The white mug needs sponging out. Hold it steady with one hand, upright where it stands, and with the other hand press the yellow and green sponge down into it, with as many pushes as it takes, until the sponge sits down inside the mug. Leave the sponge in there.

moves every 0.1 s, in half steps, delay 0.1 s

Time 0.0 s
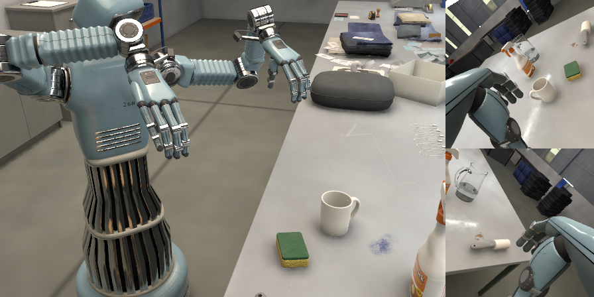C528 R474602455500600500547500412108t516523626i525655627m507655627r489656622l472656603e381563475 L548611549500600500453500588108t516477626i525345627m506345627r489344622l472344603e522622628

hold
Le503506490
Le507514481
Le508518475
R500498500500500498500 L499498496e508516473
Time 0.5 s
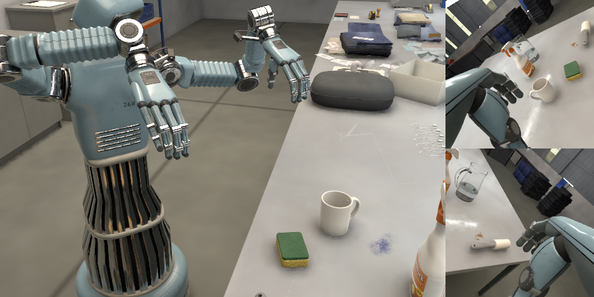C528 R474602455500600500547500412108t516523626i525655627m507655627r489656622l472656603e381563475 L548611549500600500453500588108t516477626i525345627m506345627r489344622l472344603e522624626

R502498500505498493500 L496498475500504500500e513506468
R507500497508496485500 L497498451500506500500e514490472
R513500494513496478500 L497496427500510500500e519472470
R517498496516496474500 L495494410500512500500
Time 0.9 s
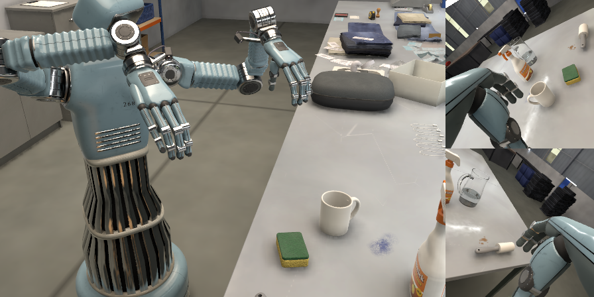C528 R476602454508600505549500413108t516523626i525655627m507655627r489656622l472656603e379564474 L548610541500600500456500590108t516477626i525345627m506345627r489344622l472344603e525625620

R519500495519494470500 L495496400500512500500
R521500493519494468500 L496496394498514498500
R521502495519494468500 L494496394496514499500
R521500495519494466500 L496496394496514499500e517458444
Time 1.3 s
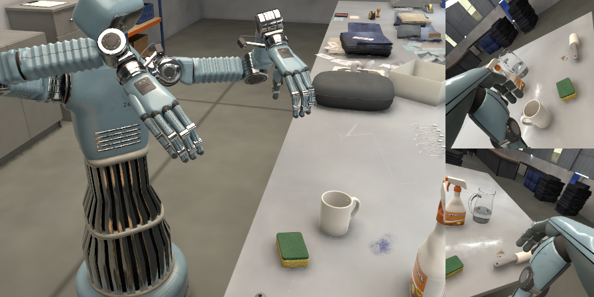C528 R482602454531593521553501415108t516523626i525655627m507655627r489656622l472656603e372573470 L547610516500600502466498594108t516477626i525345627m506345627r489344622l472344603e531610610

R521502495519494466500 L496496394496514499500e515474425
R521502493519494468500 L496496392496512499500e514492409
R523502495519494468500 L496494392496512499500
R523506493519494468500 L496498390496514499500
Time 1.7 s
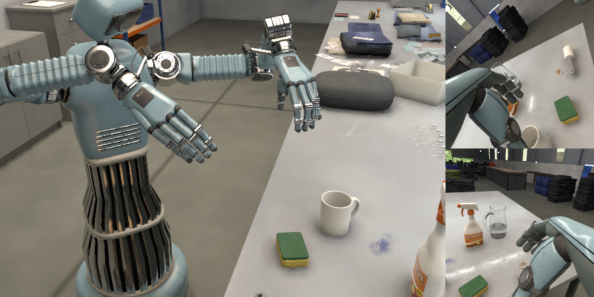C528 R487602454549581534557500418108t516523626i525655627m507655627r489656622l472656603e369578468 L547609496500600501474498597108t516477626i525345627m506345627r489344622l472344603e533606596

R523502495519494466500 L494496390496514499500
R521504497519494468500 L494496394498514498500
R521504497519494468500 L493494396498514498500
R521504495517496470500 L495496402496512499500
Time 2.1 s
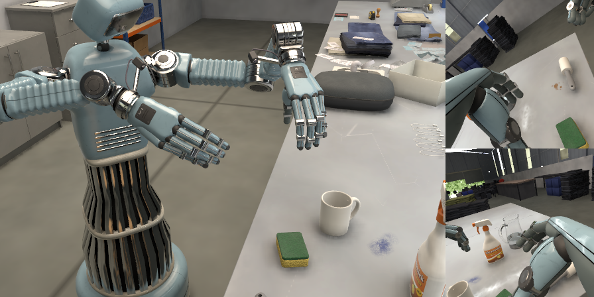C528 R494602453565558549561498421108t516523626i525655627m507655627r489656622l472656603e366591465 L546608470499600502486498599108t516477626i525345627m506345627r489344622l472344603e531605566

R519502497514496476500 L497498415496510499500
R516502498513496480500 L497498429498510498500
R512502500511498483500 L496498445498506498500
R508502499508498487500 L498498459498504498500
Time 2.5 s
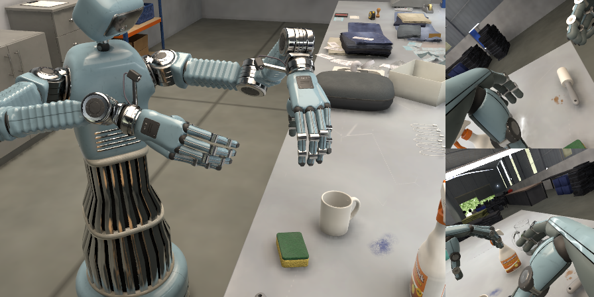C528 R498602453571543555563496422108t516523626i525655627m507655627r489656622l472656603e367597464 L545608455500600501493499600108t516477626i525345627m506345627r489344622l472344603e526602553

L499498480
hold
R500500502 L500500500498500500500
hold
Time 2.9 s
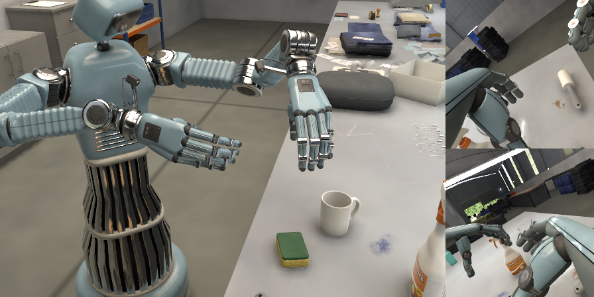C528 R499601453573539557563495423108t516523626i525655627m507655627r489656622l472656603e368600464 L545608451500600500494500600108t516477626i525345627m506345627r489344622l472344603e523600548

hold
hold
R500508500e500512498 L500508500e502512498
R502520500e503532494 L500520500e503528494
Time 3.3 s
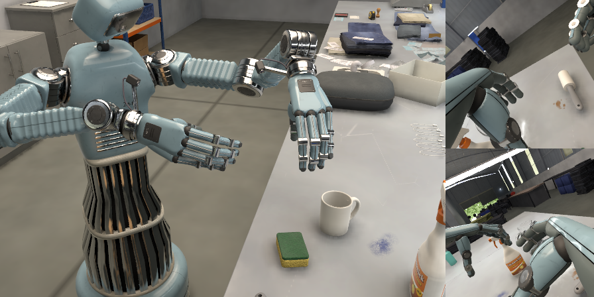C528 R499602453573539557563495423108t516523626i525655627m507655627r489656622l472656603e368601464 L545608451500600500495500600108t516477626i525345627m506345627r489344622l472344603e524601548

R502534498e503550490 L500534498e505542493
R500540498e504560488 L500540498e507550491
R500550500502500500500e504568488 L502550500e509560493
R500548500e504564488 L500550500502500502500e509556495
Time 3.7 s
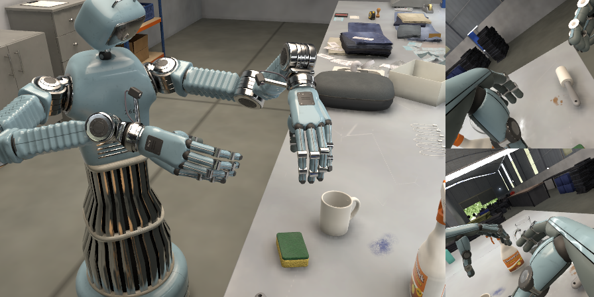C528 R499610452572539557563495422108t516523626i525655627m507655627r489656622l472656603e369610463 L546616451500600500494500600108t516477626i525345627m506345627r489344622l472344603e525609547

R500540500e502556488 L500542500e509550493
R500542500e502558488 L500540500e511552494
R500542500e504558488 L498542500e511554496
R500538500e504554488 L500540500e511550496
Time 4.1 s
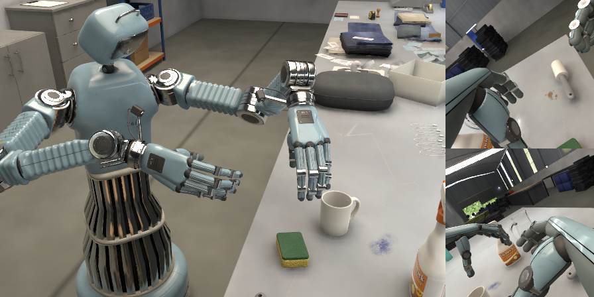C528 R499622452573539557563496422108t516523626i525655627m507655627r489656622l472656603e370627459 L546628450499600501494499600108t516477626i525345627m506345627r489344622l472344603e528625545

R500536502e504552488 L500536502e511548496
R500538502e502550488 L498536502e511548496
R500536500e504550488 L500536500e511546494
R500536500e504552486 L500538500e511546494
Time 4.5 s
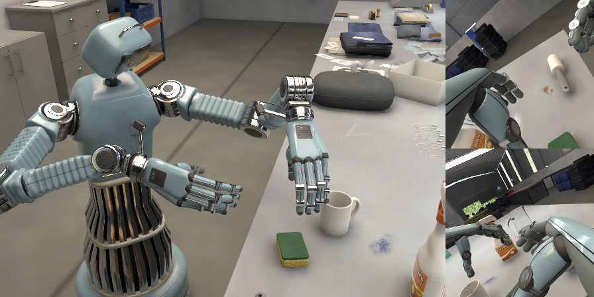C528 R499630452573539557563496422108t516523626i525655627m507655627r489656622l472656603e370639457 L546637451499600501494499600108t516477626i525345627m506345627r489344622l472344603e530635544

R500538502e504554486 L498540500e511550494
R500540502e504554486 L500538500e511550494
R500538502e504554486 L500538502e511550494
R500536502e504552486 L498536502e511548494
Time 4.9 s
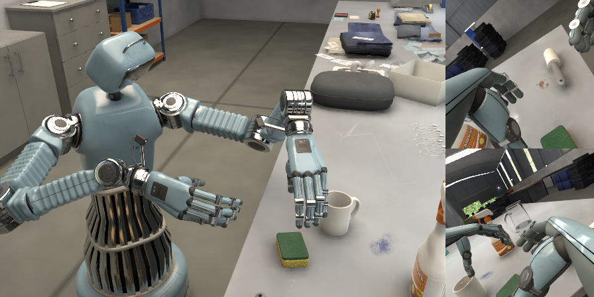C528 R499638452573539557563496422108t516523626i525655627m507655627r489656622l472656603e371648455 L546644450499600501494499600108t516477626i525345627m506345627r489344622l472344603e532644543

R498536502e506554487 L498536502e513548494
R498536502e506556487 L500534502e513548494
R500534502e508556487 L500534502e513548494
R499526504e508550485 L497524504498500500500e511542492
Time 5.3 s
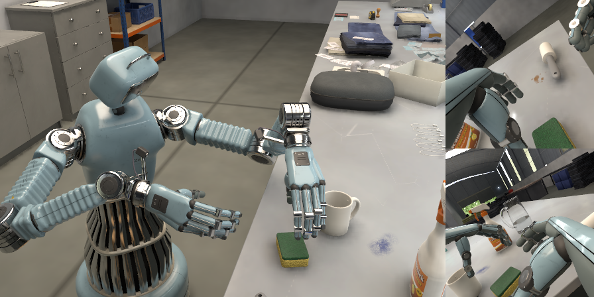C528 R499646452573539557563496422108t516523626i525655627m507655627r489656622l472656603e372660452 L546653451499600501494499600108t516477626i525345627m506345627r489344622l472344603e535655542

R497516506e508538487 L497514504e509530493
R497502506498500498500e505520495 L499502504e505512497
Re502506500
L498498502
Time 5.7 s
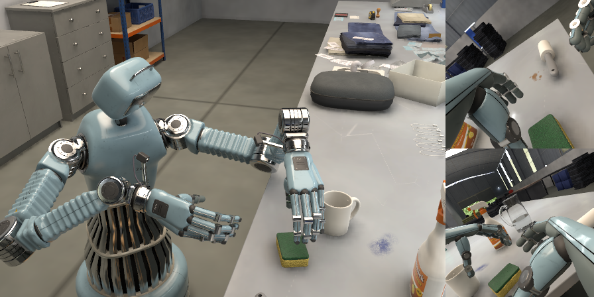C528 R499648453573539556563495422108t516523626i525655627m507655627r489656622l472656603e374668449 L545655451500600500494500600108t516477626i525345627m506345627r489344622l472344603e537661541

hold
hold
hold
L500498500500500498500e508486515
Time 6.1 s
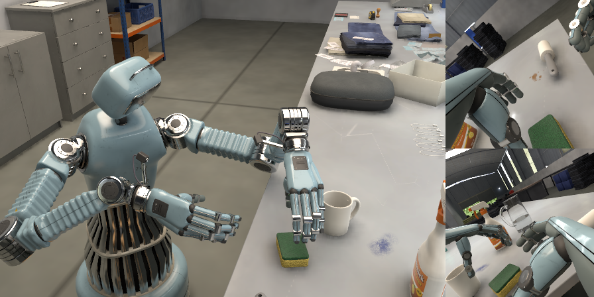C528 R499649453573539556563495422108t516523626i525655627m507655627r489656622l472656603e374668449 L545655451500600500494500600108t516477626i525345627m506345627r489344622l472344603e537661541

L500500500e515468533
Le516460541
Le512458538
Le510454540
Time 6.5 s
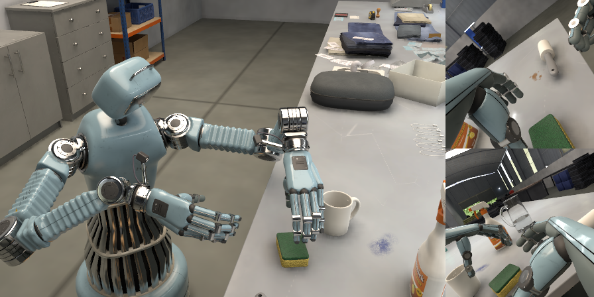C528 R499649453573539556563495422108t516523626i525655627m507655627r489656622l472656603e374668449 L545655451501600500494500600108t516477626i525345627m506345627r489344622l472344603e539655547

Le507454533
Le504456529
Le502458529
Le499458522
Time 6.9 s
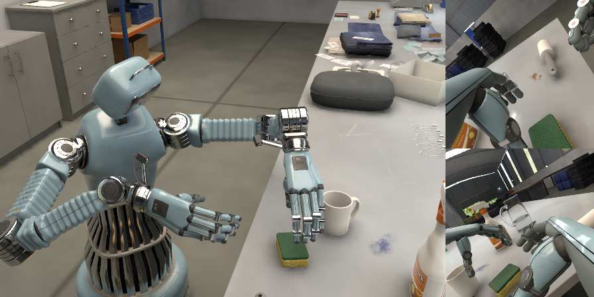C528 R499649453573539556563495422108t516523626i525655627m507655627r489656622l472656603e374668449 L545655451501600501494499600108t516477626i525345627m506345627r489344622l472344603e540645554

Le497458520
L498496502e497460522
Le496470512
L500500500
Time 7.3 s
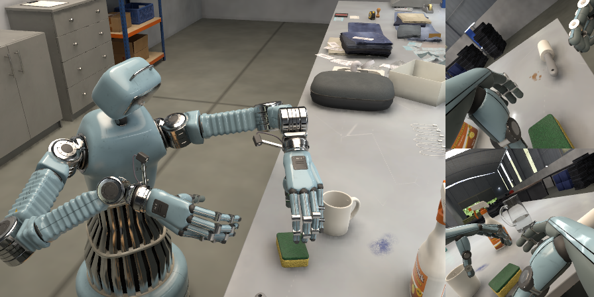C528 R499650453573539556563495422108t516523626i525655627m507655627r489656622l472656603e374668449 L545656451500600501494500600108t516477626i525345627m506345627r489344622l472344603e540636558

hold
hold
hold
L500498502
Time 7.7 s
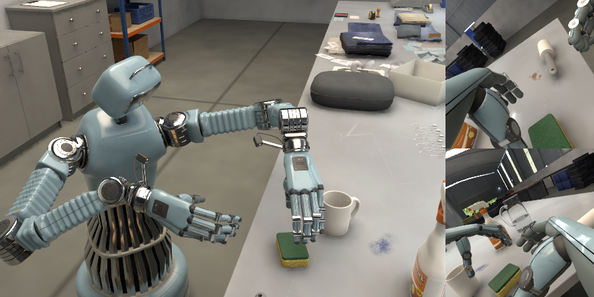C528 R499649453573539556563495422108t516523626i525655627m507655627r489656622l472656603e374668450 L545655451500600500494500600108t516477626i525345627m506345627r489344622l472344603e540634559

L500512502
L500530500
L500546500
L498556500
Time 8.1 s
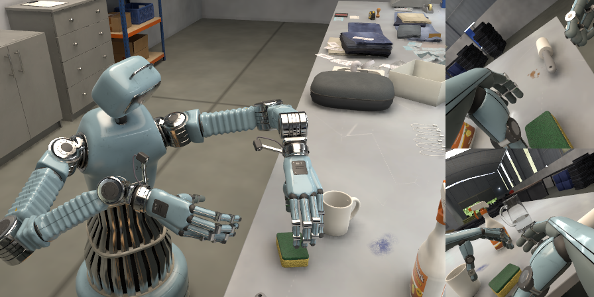C528 R499649453573539556563495422108t516523626i525655627m507655627r489656622l472656603e374668450 L545660451500600500494500600108t516477626i525345627m506345627r489344622l472344603e540635560

L498558502
L498552502
L500542500
L500534500t500495500i500505500m500505500r500505500l500503502
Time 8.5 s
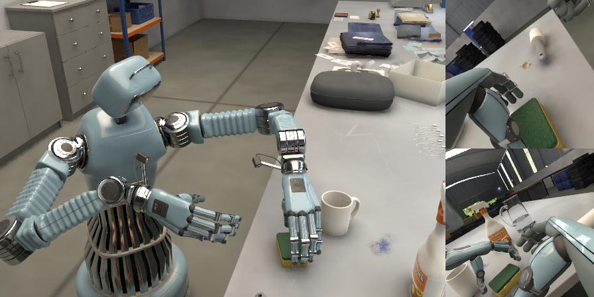C528 R499649453573539556563495422108t516523626i525655627m507655627r489656622l472656603e374668450 L545672451500600500494500600108t516477626i525345627m506345627r489344622l472344603e541639562

L500526500
L500516502t500495500i500504500m500505500r500504500l500502502
L498508502m500501500r500502500
Lt500499500
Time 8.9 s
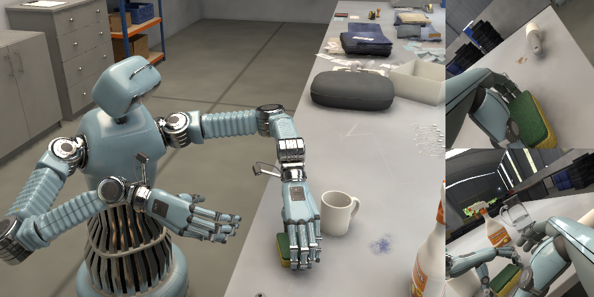C528 R499649453573539556563495422108t516523626i525655627m507655627r489656622l472656603e374668450 L545677451500600500494500600105t516472626i525350627m506350627r489349622l472347605e541641563

Lm500501500
Lt500498501i500506500m500506500r500506500l500503501
Lt500493503i500512500m500512500r500512500l500512500
Lt500489501i500511500
Lt500495499i500505500m500505500r500505500l500502498
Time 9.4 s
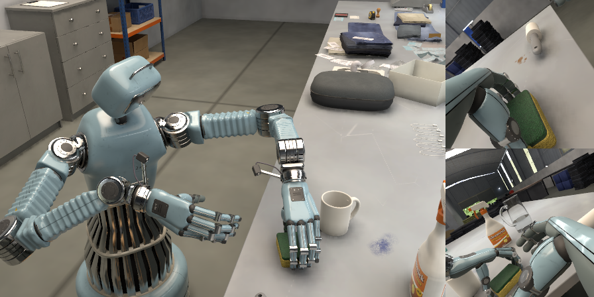C528 R499649453573539556563495422108t516523626i525655627m507655627r489656622l472656603e374668450 L545677451500600500494500600092t516467628i525359627m506359627r489359622l473357608e541641563

L500500500i500502500m500503500l500500499
Li500502500r500501500l500501500e500494502
Lt500499500i500501500m500501500r500503500l500505500
Lt500498500i500503500m500502500r500505500l500505500
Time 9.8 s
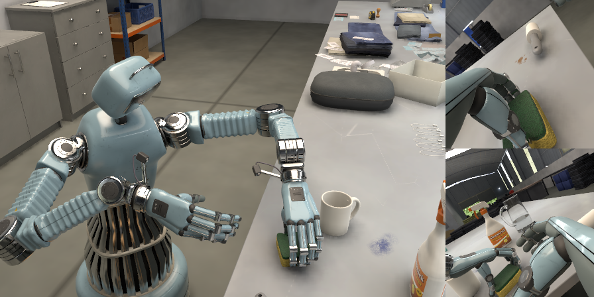C528 R499649453573539556563495422108t516523626i525655627m507655627r489656622l472656603e374668449 L545677451500600500494500600089t516466627i525361627m506361627r489361622l472359606e541641563

Lt500494501i500505501m500503500l500504500
Lt500492501i500507501m500504500r500503500
Lt500492501l500501500
Lt500493501i500506500m500504500r500504500l500502500
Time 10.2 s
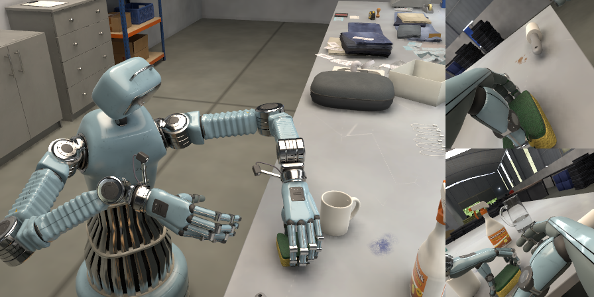C528 R499649453573539556563495422108t516523626i525655627m507655627r489656622l472656603e374668449 L545677451500600500494500600083t516464627i525364628m506363627r489365622l472364606e541640563

Lt500493501i500506500m500505500r500505500l500503500
Li500506500r500505500l500503500
Lt500496500i500504500r500504500l500503500
Lt500497500m500503500r500504500l500503500
L500496500t500499500i500502500
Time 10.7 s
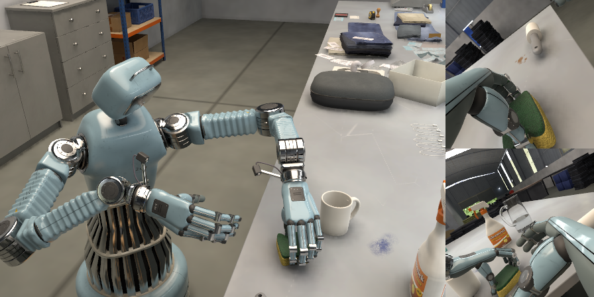C528 R499649453573539556563495422108t516523626i525655627m507655627r489656622l472656603e374668449 L545677451500600500494500600075t516459628i525369627m506367627r489370622l472369606e541640563

L502478502r500504500l500502500
R502500500 L503456505
R518502501 L509430509t500499500i500501500
R540508502 L518416515
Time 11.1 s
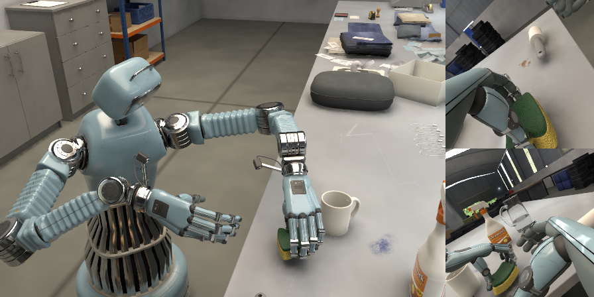C528 R499649453573539556563495422108t516523626i525655627m507655627r489656622l472656603e374668449 L546671452500600500494500600076t516460627i525368627m506368627r489373622l472371606e541639563

R562514503 L531412523
R576518505 L540416532
R584516507498500500500 L545430537500488500500m500501500
R588518507 L547446537500476500500e495474521
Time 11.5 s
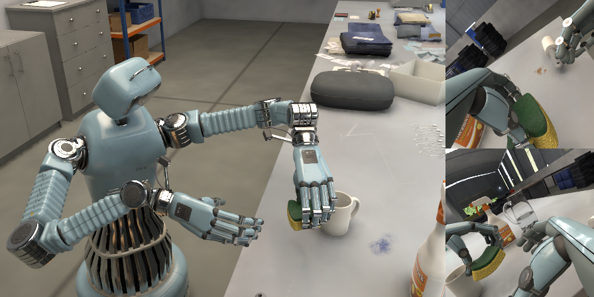C528 R514653454573539557563495423108t516523626i525655627m507655627r489656622l472656603e387671449 L553652457500600500493500600076t516461627i525368627m506368627r489373622l472371606e540635563

R592518510500500500500 L551460540500468500500t500499500
R591518514 L552470542500466498500
R591518516 L552480542500466498500
R588516517 L553486540500468500500
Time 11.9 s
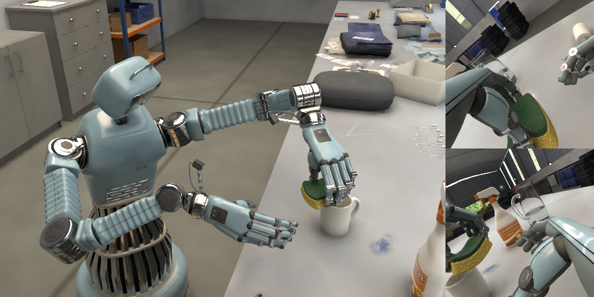C528 R534657456572539558564495423108t516523626i525655627m507655627r489656622l472656603e405671453 L565644466501600500469500595076t516461627i525368627m506368627r489373622l472371606e539630568

R582514520 L549490538500474500500
R576514520 L542494533500478500500
R566510520 L532496527500484498500
R554506520500502500500 L523498520500488498500
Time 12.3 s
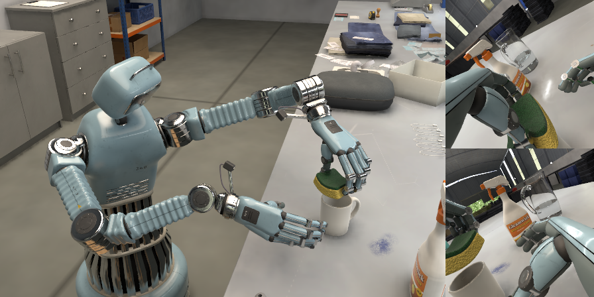C528 R552660461572539557564495423108t516523626i525655627m507655627r489656622l472656603e421670460 L575643474500600500452500587076t516461627i525368627m506368627r489373622l472371606e539629572

R538504516 L512498512
R526502512
R513500506
hold
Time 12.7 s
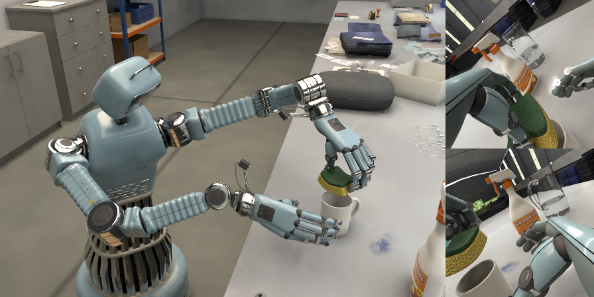C528 R560661464572539557564495423108t516523626i525655627m507655627r489656622l472656603e430668466 L577643476501600500448500586076t516461627i525368627m506368627r489373622l472371606e539629574

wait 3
L498498500
hold
R498498500 L498498502
hold
hold
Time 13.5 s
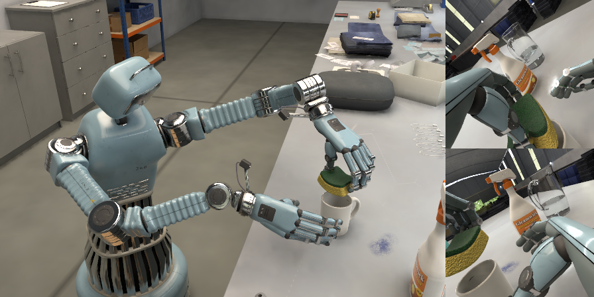C528 R560661464572539557563495423108t516523626i525655627m507655627r489656622l472656603e431668466 L577642476501600500448500586076t516461627i525368627m506368627r489373622l472371606e539629574

hold
R507504507 L498502500
R516512515 L498504500
R525518524 L500506502
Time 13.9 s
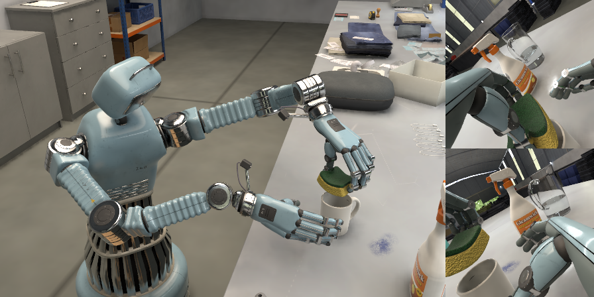C528 R561662465572539557563495423108t516523626i525655627m507655627r489656622l472656603e431668466 L577643476501600500448500586076t516461627i525368627m506368627r489373622l472371606e539629574

R530520529 L500506502
R536518532 L498506502
R538518530 L496506499
R536514530 L498506500
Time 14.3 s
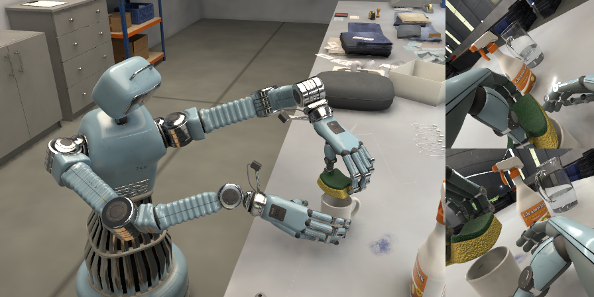C528 R568666471572539557564495423108t516523626i525655627m507655627r489656622l472656603e437669472 L577645476501600500448500586076t516461627i525368627m506368627r489373622l472371606e539630575

R532508527t500505500i500495500m500495500r500495500l500497502 L498506500
R527504522t500502500i500498500m500499500 L498504502
R520502517t500503500i500496500m500496500 L498504502
R514500512t500505501i500495500m500495500r500495500l500496501 L498506502
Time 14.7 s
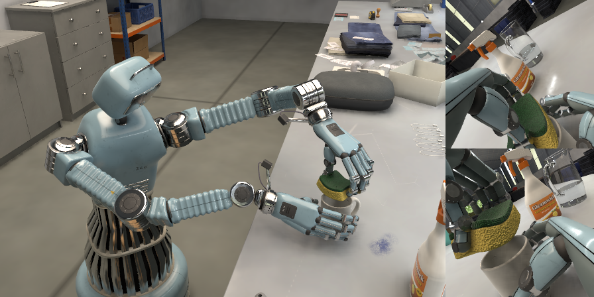C528 R575668476572539557564495423108t516526626i525652627m506653627r489651622l472653605e444668479 L577646476501600500448500586076t516461627i525368627m506368627r489373622l472371606e539630575

R511498510r500495500 L498506502
Rt500504502i500496500m500495500
L498500500
Rt500502500i500499500m500499500
